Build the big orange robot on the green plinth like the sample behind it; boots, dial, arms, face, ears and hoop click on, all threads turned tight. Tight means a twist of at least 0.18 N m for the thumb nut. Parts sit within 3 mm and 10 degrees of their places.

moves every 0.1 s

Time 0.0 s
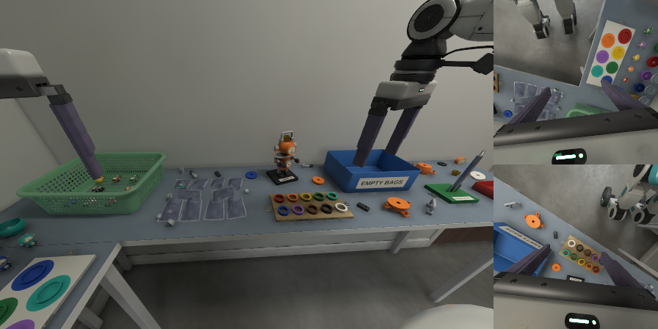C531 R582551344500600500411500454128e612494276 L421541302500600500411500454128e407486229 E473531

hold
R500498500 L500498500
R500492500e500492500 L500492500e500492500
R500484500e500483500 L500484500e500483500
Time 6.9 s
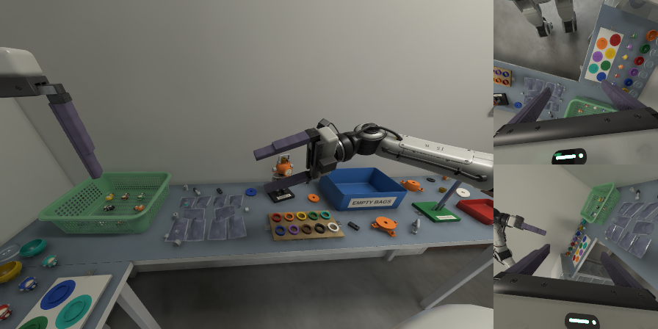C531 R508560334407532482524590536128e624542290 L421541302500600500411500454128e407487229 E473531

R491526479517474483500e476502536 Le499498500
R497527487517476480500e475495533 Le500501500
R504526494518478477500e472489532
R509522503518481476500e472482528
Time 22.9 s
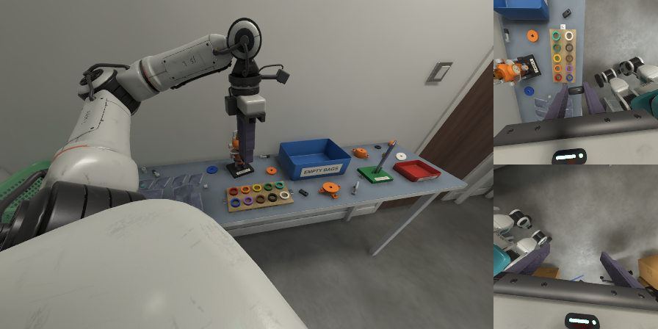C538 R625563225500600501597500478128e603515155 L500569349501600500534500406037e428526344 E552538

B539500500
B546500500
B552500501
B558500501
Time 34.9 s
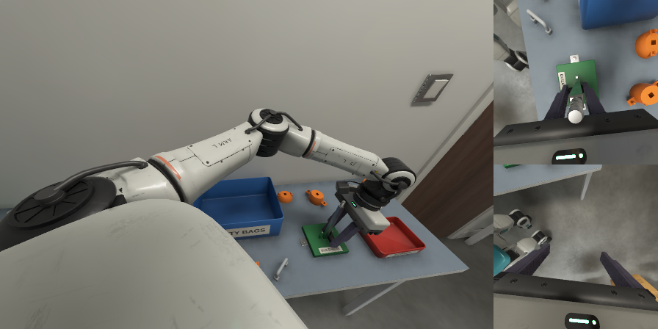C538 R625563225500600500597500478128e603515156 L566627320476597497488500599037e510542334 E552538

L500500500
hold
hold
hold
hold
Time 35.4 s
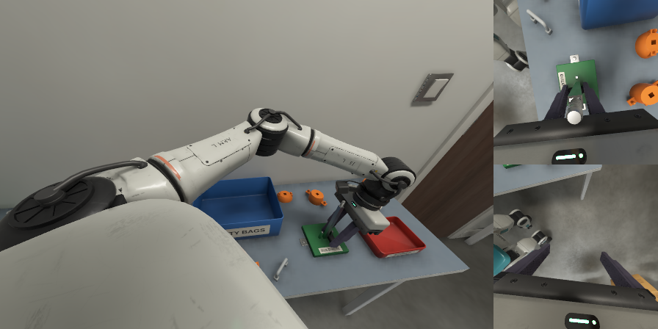C538 R625563225500600500597500478128e603515155 L565627319476597497488500599037e510542334 E552538

L500500500500500500512
hold
hold
hold
L500497500
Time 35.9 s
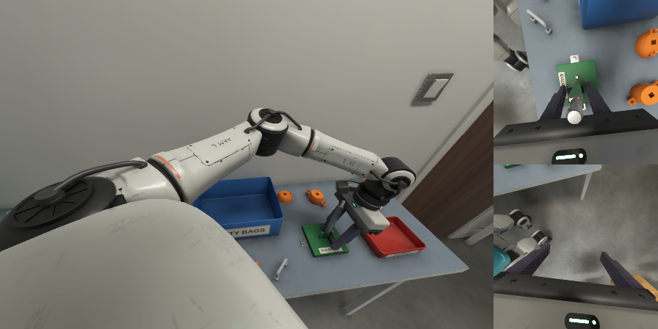C538 R625563225500600500597500478128e603515155 L565627319476597497488500599049e510542334 E552538

L499485500
L496471500
L488460502500500499500
L479455503500500497500
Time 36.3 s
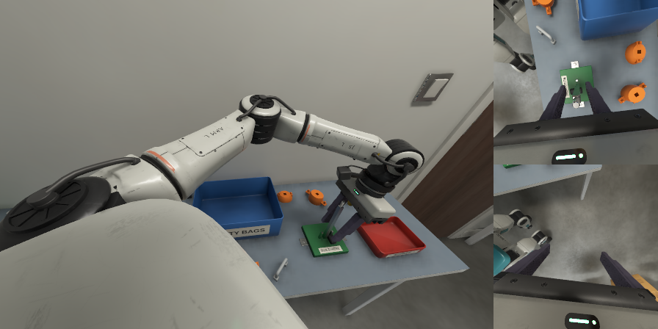C538 R625563225500600500597501478128e603515155 L562613320478597497488500599049e506536336 E552538

L470456505500500496500
L464459506500500497500
L460463506501500497500
L458465506501500496500
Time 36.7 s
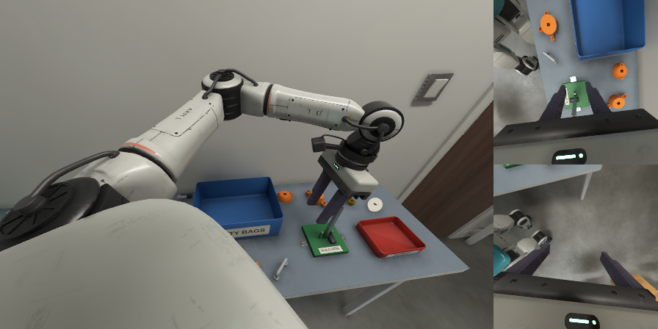C538 R625563225499600500597501478128e603515155 L546596322484599499488499599049e488526345 E552538

L456468507500500495500
L454470508500500496500
L453472508500500496500e444494506
L454472507500500496500e443495502
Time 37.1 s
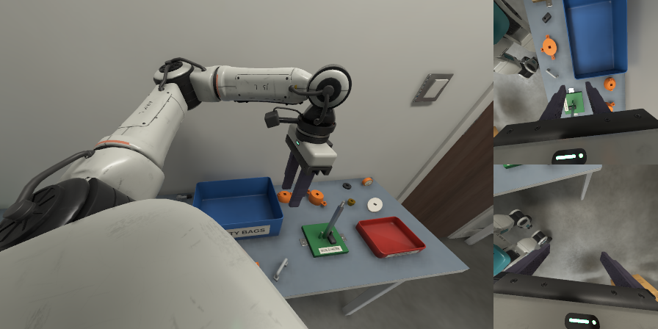C538 R625563225499600500597501478128e603515155 L526583325493600499488500599049e463523350 E552538

L454472507500500496500
L455473507500500496500
L462477506500500496500
L471482505500500498500
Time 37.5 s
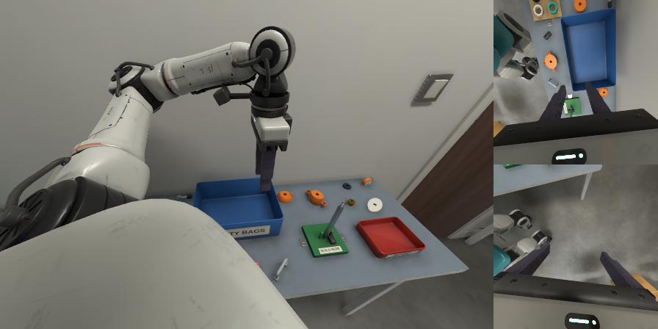C538 R625563225500600500597501478128e603515155 L509572328500600500488500599049e441525348 E552538

L484490503
hold
hold
L500501500500500500500
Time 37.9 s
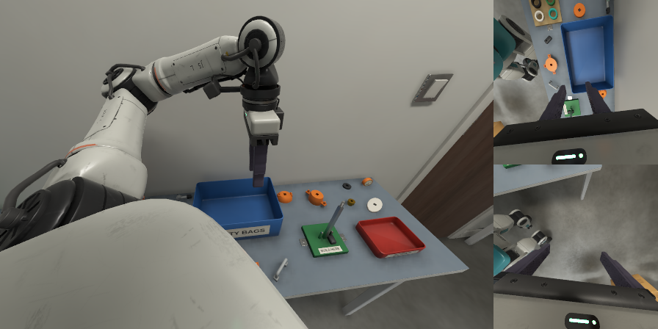C538 R625564225500600500597500478128e603515155 L506570329500600500488500599049e437526347 E552538

hold
L500500500
hold
B500500505
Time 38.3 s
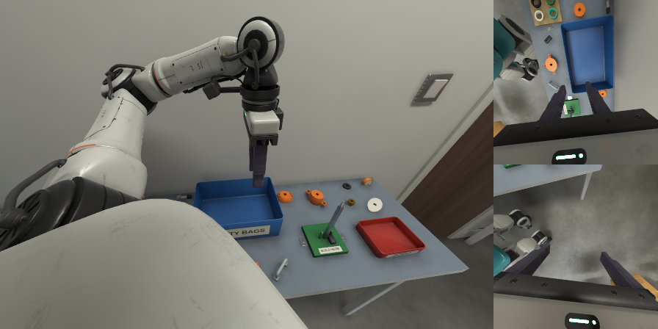C538 R625563225500600500597500478128e603515155 L506571328500600500488500599049e437526347 E552538

B500500515
B500500527
R500500501 B500500537
R500500501 L499500500 B500500547
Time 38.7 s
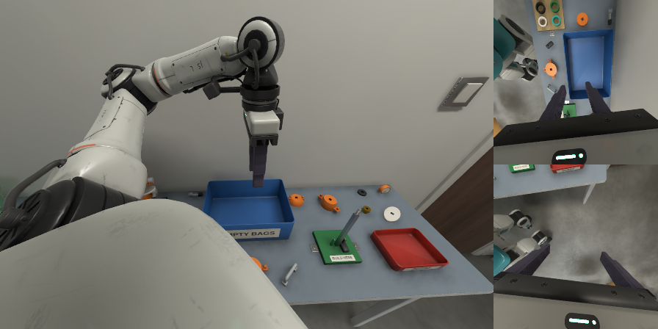C538 R625564225500600500597500478128e602515153 L506571329500600500488500599049e439526348 E552538

R500500501 L499500500 B500500555
B500500563
R499500501 B500500569
L499500500 B500500573
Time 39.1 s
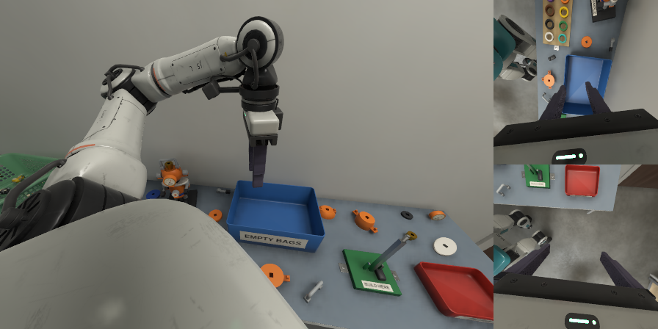C538 R625564225499600500597501478128e601515152 L506571328500600500488500599049e440526348 E552538

B500500576
B500500579
B500500579
B500500577
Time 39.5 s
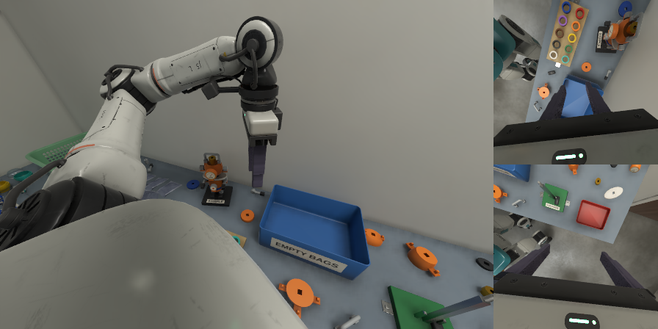C538 R625564225499600500597501478128e601515152 L506571328500600500488500599049e440526348 E552538

B500500574
L500500500 B500500570
B500500564
B500500556
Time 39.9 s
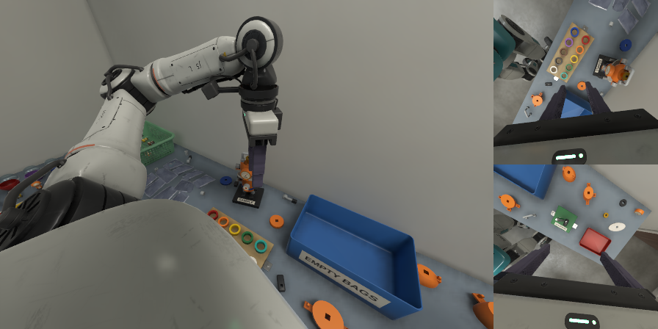C538 R625564225499600500597500478128e602515153 L506571328500600500488500599049e439526348 E552538

B500500548
L501500500 B500500539
R501500499 B500500528
B500500517
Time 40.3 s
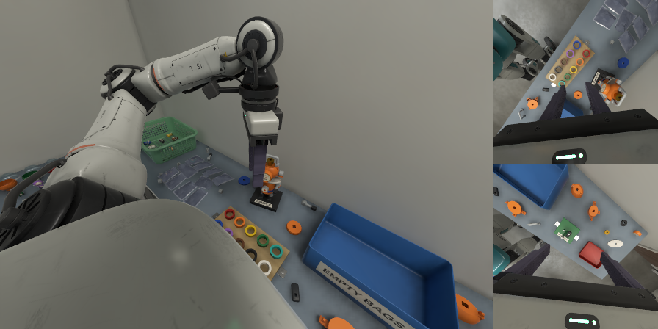C538 R625563225500600500597500478128e603515155 L506571329500600500488500599049e437526347 E552538

R500500498 L501500499 B500500507
hold
hold
hold
hold
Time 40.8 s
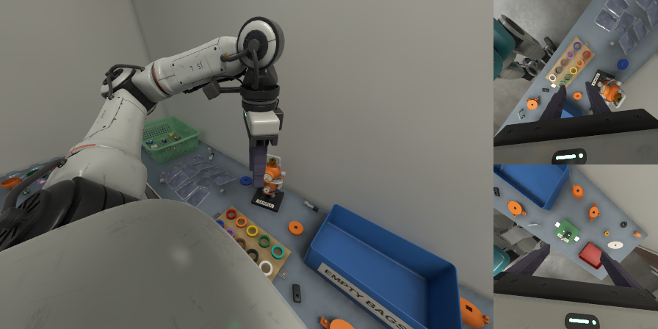C538 R625563225500600500597500478128e603515155 L506571328500600500488500599049e437526347 E552538

R497488502500501500500
R492477505499504500500
R476480515497512501500
R459490526495519502500
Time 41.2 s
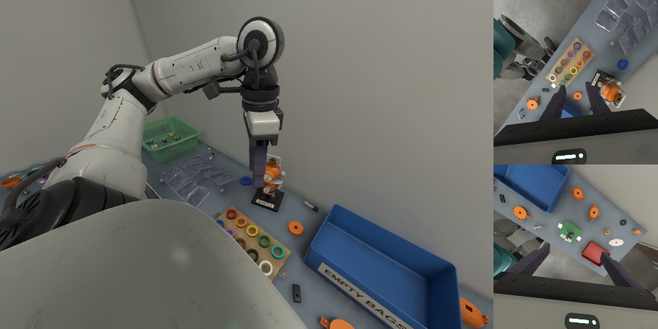C538 R620557228499600499595501469128e603511159 L506571328500600500488500599049e437526347 E552538

R449499532493523503500e499481533
R446506534493525504500e498482536
R446511534494525504500e497486536
R446514534495525505500e496489536
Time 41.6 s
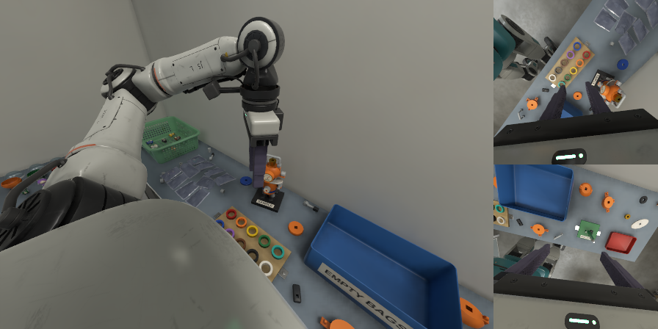C538 R597558242493599490578500438128e602504175 L506571328500600500488500599049e437526347 E552538

R446515535496525506500e495491536
R446515536496525506460
R446515536497525506460
R446515536498525507460
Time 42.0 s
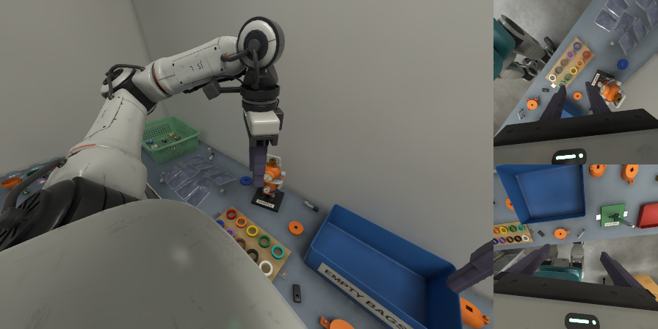C538 R574565257481597488550499414128e599500191 L506571328500600500488500599049e437526347 E552538

R446515536498525507500
R446518536498524507500
R449524536499523507460e490502529
R453531534500522507467e491505527
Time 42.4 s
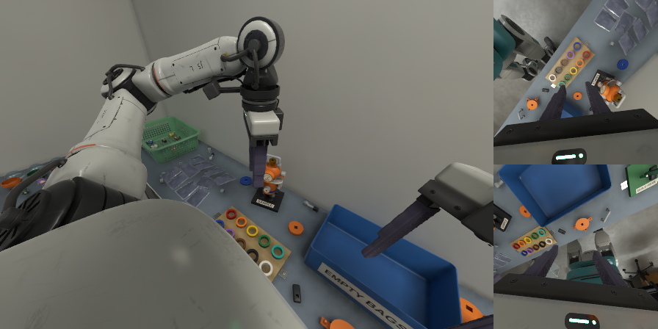C538 R550573272469595493517499401088e595500206 L506571328500600500488500599049e437526347 E552538

R458539530501520506500
R464546526502517505500
R473554521502513504500
R481559516501510503500
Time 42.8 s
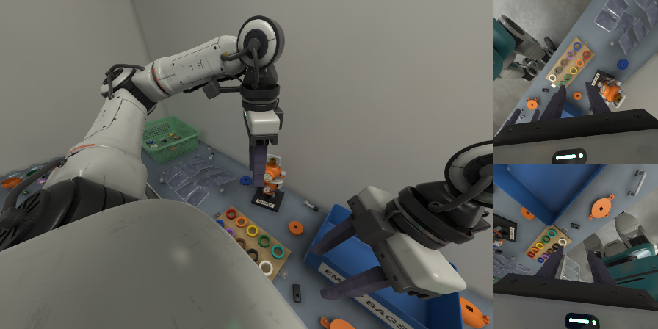C538 R534592283461592503492499400055e592506218 L506570328500600500488500599049e437526347 E552538

R489560510501506502500
R495557505502503501500
R499546502
R500532501
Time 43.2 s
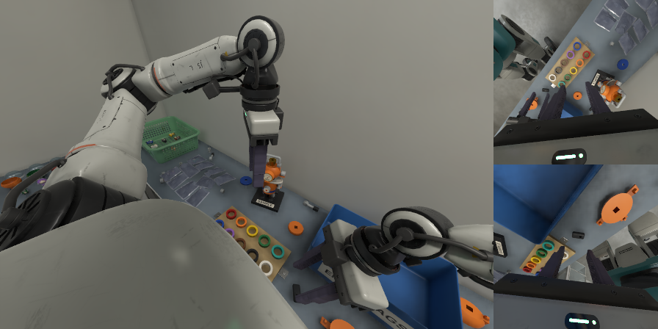C538 R531616286460591505486500401056e591518226 L506570328500600500488500599049e437526347 E552538

R501517501
R500506500500500500500
hold
R500499500
hold
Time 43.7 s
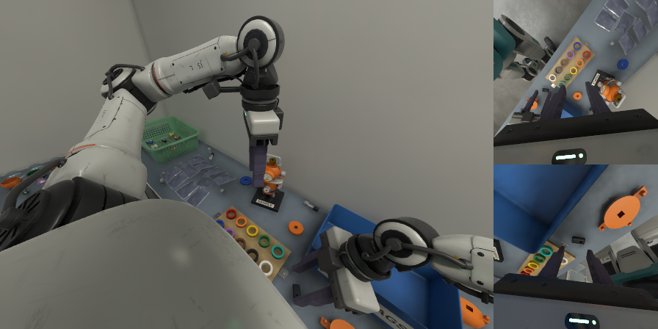C538 R531621286460591506486500401056e591520227 L506570328500600500488500599049e437526347 E552538

hold
R500511498
R499522496
R499524497500499500500
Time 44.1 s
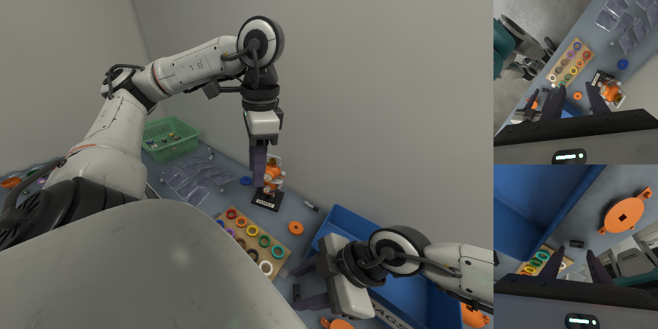C538 R531626285459591506486500401056e591523228 L506570328500600500488500599049e437526347 E552538

R500519499
R500511499
R500504500
hold
R500500500500500500469
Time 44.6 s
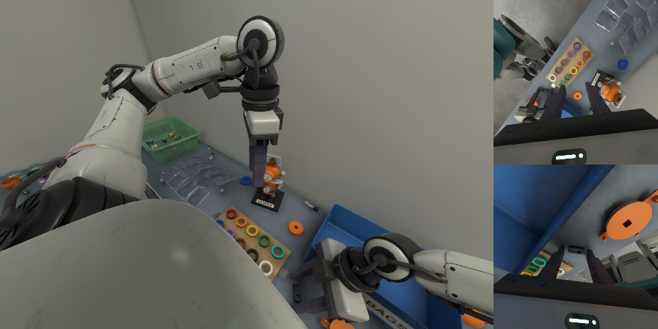C538 R531631285460591506487500401056e591526229 L506570328500600500488500599049e437526347 E552538

hold
hold
hold
hold
hold
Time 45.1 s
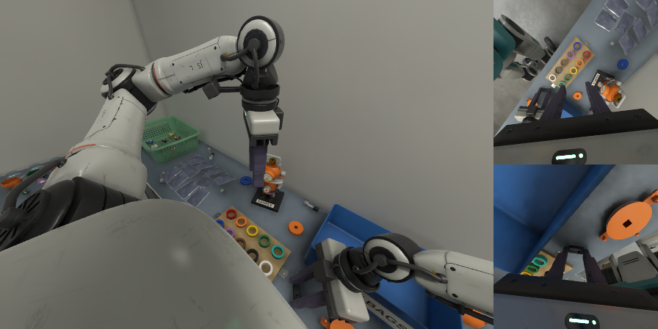C538 R531631285460591506487500401037e591526229 L506570328500600500488500599049e437526347 E552538

hold
hold
R501488499500499500500
R504477497500496500500
R514473489500486500500
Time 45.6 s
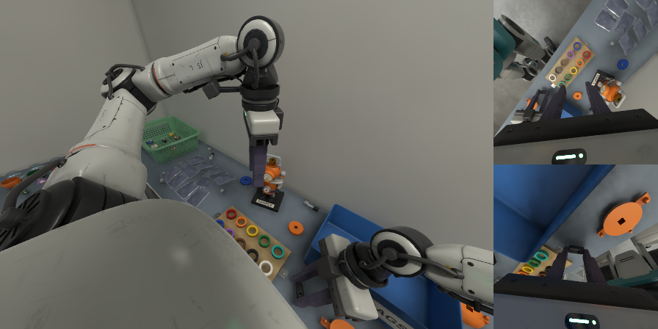C538 R532624284460591504492500400037e592523227 L506570328500600500488500599049e437526347 E552538

R524474480500476500500
R531479475500470500500
R533486473499468500500
R534491473499467500500
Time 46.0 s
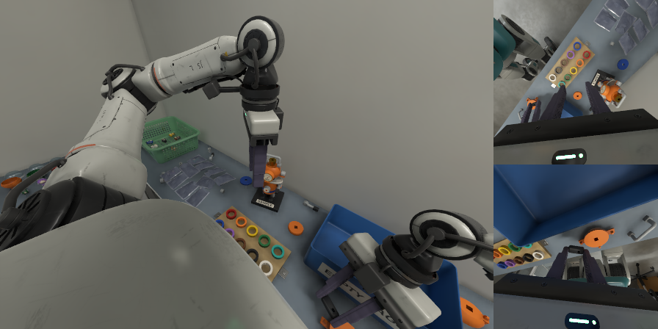C538 R546616273462591486536500407037e598523220 L506570328500600500488500599049e437526347 E552538

R534494473499467500500
R535495474500467500500
R536495475500467500500
R536495474500467499500
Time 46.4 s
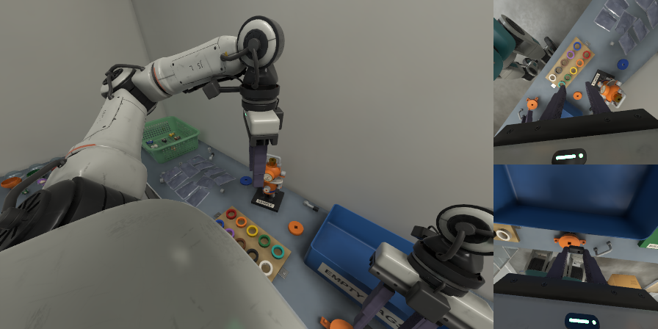C538 R561613262473591469576501435037e600525216 L506570328500600500488500599049e437526347 E552538

R536495475500467499500
R536495475499467500500
R536495475499467500500e503492490
R536495476500467499500
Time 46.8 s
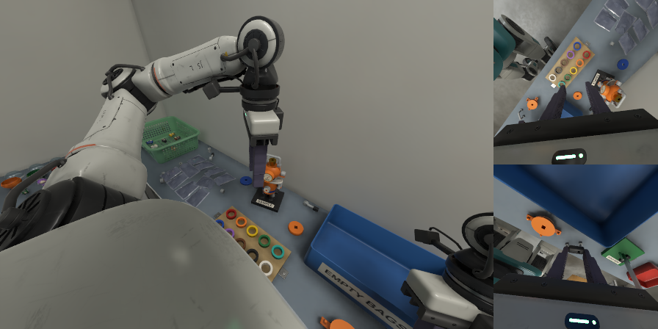C538 R577611251491591460598500479037e602522211 L506570328500600500488500599049e437526347 E552538

R537495477500467499500
R537495477500467500500
R537495478500467500500
R536496478499467500500
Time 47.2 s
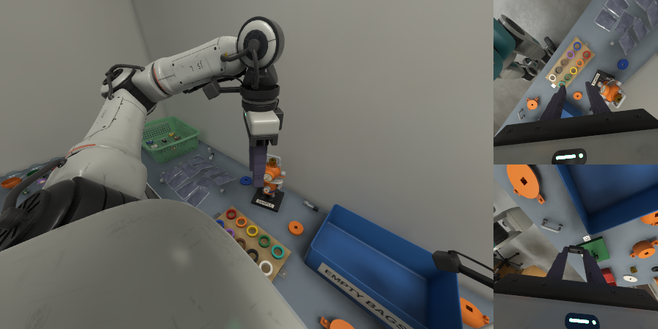C538 R593609241512592461596500529037e605519202 L506571328500600500488500599049e437526347 E552538

R536499479499467500500
R535502480500468500500e505494469
R532505481500471500500
R524510486500478500500
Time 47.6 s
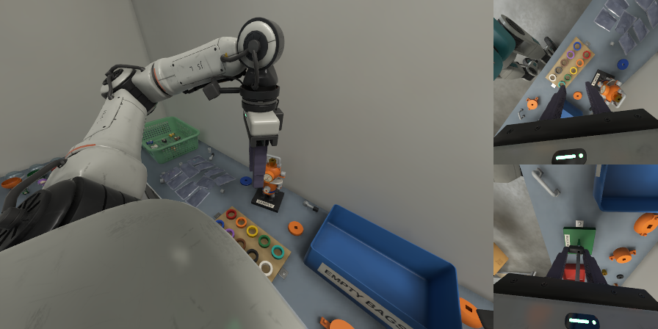C538 R608611232527592470573500568037e607518188 L506571328500600500488500599049e437526347 E552538

R516514491499485500500
R508510496499492499500
R502504499
hold
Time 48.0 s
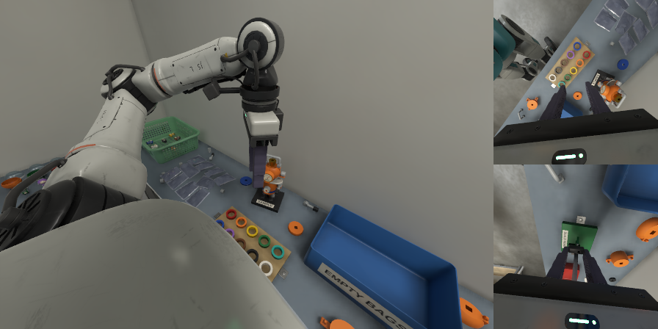C538 R611614231531591473566500575037e608519185 L506571328500600500488500599049e437526347 E552538

hold
R499503498501501501500
R499506495
R500508496500500501500
R500508499
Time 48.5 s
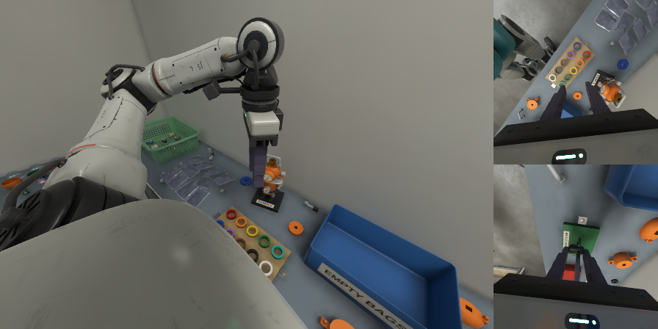C538 R611617229530592473566500575037e609521183 L506571328500600500488500599049e437526347 E552538

R500508500
R500509500
R500514500
R500518500
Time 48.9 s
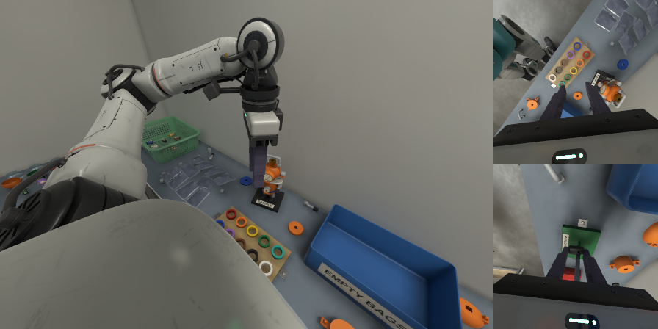C538 R611621229530592473566501575037e609523185 L506571328500600500488500599049e437526347 E552538

R500517500
R500512500
R500506500e501507500
R500502500e501505498
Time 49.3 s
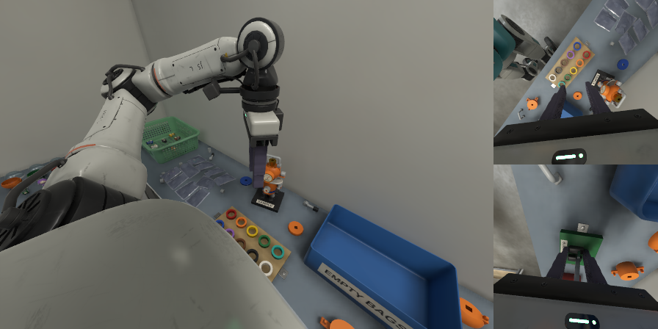C538 R611627229530592473566501575037e610527186 L506571328500600500488500599049e437526347 E552538

hold
hold
R500504500
R500507500
